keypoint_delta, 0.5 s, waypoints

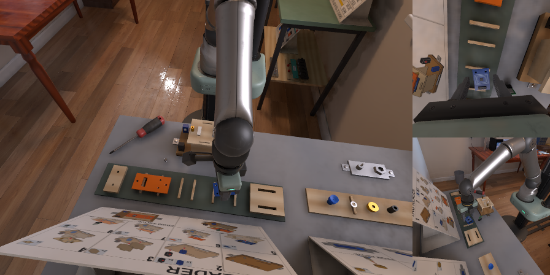R 61 562 253, 0 100 0, -12 0 99, 54. Camera 1359, 2 80 59, 100 -3 0

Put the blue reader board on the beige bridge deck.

R499513500
